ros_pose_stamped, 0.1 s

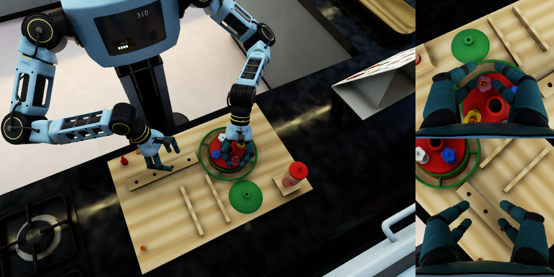R 456 -48 94, 33 34 -88, 72 -69 0, 50, tips 19 -33 131, 19 33 131, -19 33 131, -19 -33 131. L 550 154 82, 55 -31 -77, -49 -87 0, 29, tips 19 24 131, 19 -22 131, -19 -23 131, -19 23 131. Base. Camera 805 -77 880, -41 20 -89, 42 91 1
right_pose: {position: {x: 0.4558, y: -0.0483, z: 0.0937}, orientation: {x: -0.892, y: -0.381, z: -0.225, w: 0.097}}
right_gripper: {position: 0.0502}
right_thumb: {thumb_x: 0.0186, thumb_y: -0.0332, thumb_z: 0.1311}
right_index: {index_x: 0.0186, index_y: 0.0332, index_z: 0.1312}
right_middle: {middle_x: -0.0186, middle_y: 0.0330, middle_z: 0.1311}
right_ring: {ring_x: -0.0186, ring_y: -0.0332, ring_z: 0.1309}
left_pose: {position: {x: 0.5503, y: 0.1538, z: 0.0825}, orientation: {x: 0.912, y: -0.237, z: 0.325, w: 0.083}}
left_gripper: {position: 0.0294}
left_thumb: {thumb_x: 0.0186, thumb_y: 0.0235, thumb_z: 0.1309}
left_index: {index_x: 0.0186, index_y: -0.0221, index_z: 0.1312}
left_middle: {middle_x: -0.0186, middle_y: -0.0227, middle_z: 0.1310}
left_ring: {ring_x: -0.0186, ring_y: 0.0226, ring_z: 0.1311}
base: {forward: 0.0000, left: 0.0000, turn_left: 0.000}

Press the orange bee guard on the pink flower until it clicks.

right_pose: {position: {x: 0.4559, y: -0.0481, z: 0.0936}, orientation: {x: -0.892, y: -0.381, z: -0.225, w: 0.097}}
right_gripper: {position: 0.0505}
right_thumb: {thumb_x: 0.0186, thumb_y: -0.0335, thumb_z: 0.1309}
right_index: {index_x: 0.0186, index_y: 0.0333, index_z: 0.1312}
right_middle: {middle_x: -0.0186, middle_y: 0.0331, middle_z: 0.1318}
right_ring: {ring_x: -0.0186, ring_y: -0.0326, ring_z: 0.1313}
left_pose: {position: {x: 0.5506, y: 0.1543, z: 0.0828}, orientation: {x: 0.912, y: -0.237, z: 0.325, w: 0.083}}
left_gripper: {position: 0.0319}
left_thumb: {thumb_x: 0.0186, thumb_y: 0.0245, thumb_z: 0.1308}
left_index: {index_x: 0.0186, index_y: -0.0236, index_z: 0.1316}
left_middle: {middle_x: -0.0186, middle_y: -0.0235, middle_z: 0.1317}
left_ring: {ring_x: -0.0186, ring_y: 0.0236, ring_z: 0.1312}
base: {forward: -0.0001, left: 0.0000, turn_left: 0.000}
